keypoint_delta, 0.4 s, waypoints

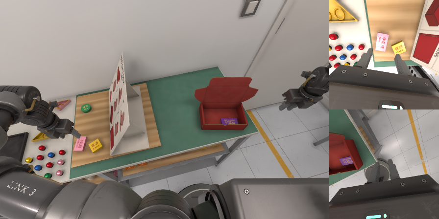R 525 605 388, 0 99 11, 100 0 -2, 24. L -445 637 280, 3 100 2, 100 -3 -3, 63. Base. Camera 766, -3 84 54, 100 3 0

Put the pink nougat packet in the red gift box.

R500500500 L495538498493503498493498493 B500500500
